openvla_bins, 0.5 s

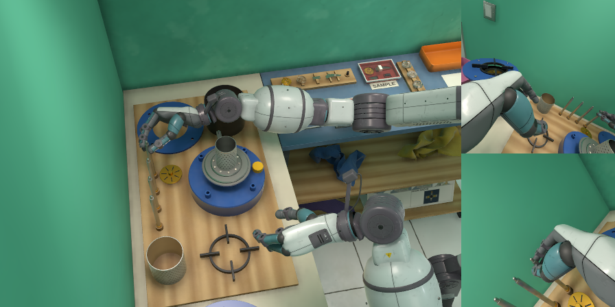R -231 -24 1364, -54 80 -26, -83 -45 34, 7, tips 22 44 153, 30 71 155, 6 72 154. L 91 161 1084, -52 -6 85, 73 -56 40, 31, tips 21 -23 153, 22 -94 155, 9 -55 93. Base. Camera 2049, -1 -59 -81

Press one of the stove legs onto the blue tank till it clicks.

129 122 120 128 128 128 0 129 133 126 128 125 127 128 127 127 128 128 128 128 128 128 67 128 128 128 128 128 128 128 128 128 128 128 128
